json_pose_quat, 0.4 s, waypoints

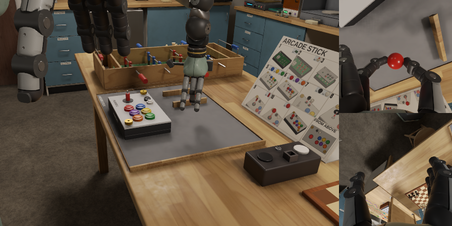R 493 -265 417, 0 0 -100, 0 100 0, 126, tips 0 -75 145, 23 74 147, 0 74 147, -23 74 147. L 517 424 94, 1 0 -100, 0 100 0, 28, tips 0 24 145, 23 -93 137, 0 -22 146, -23 -97 134. Base. Camera 655 -545 507, -20 88 -44, 97 23 2
{"right": {"position": [0.493, -0.265, 0.417], "rotation": [0.001, 0.000, -1.000, 0.000], "gripper": 0.126, "thumb": [0.000, -0.075, 0.145], "index": [0.023, 0.074, 0.147], "middle": [0.000, 0.074, 0.147], "ring": [-0.023, 0.074, 0.147]}, "left": {"position": [0.517, 0.424, 0.094], "rotation": [0.004, -0.001, 1.000, 0.002], "gripper": 0.028, "thumb": [0.000, 0.024, 0.145], "index": [0.023, -0.093, 0.137], "middle": [0.000, -0.022, 0.146], "ring": [-0.023, -0.097, 0.134]}, "base": [0.000, 0.000, 0.000]}

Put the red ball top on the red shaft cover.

{"right": {"rotation": [0.000, 0.000, -1.000, 0.000]}, "left": {"position": [0.472, 0.423, 0.148], "rotation": [0.000, -0.160, 0.987, 0.001], "gripper": 0.014, "thumb": [0.000, 0.014, 0.141], "index": [0.023, -0.090, 0.139], "middle": [0.000, -0.006, 0.141], "ring": [-0.023, -0.090, 0.139]}}
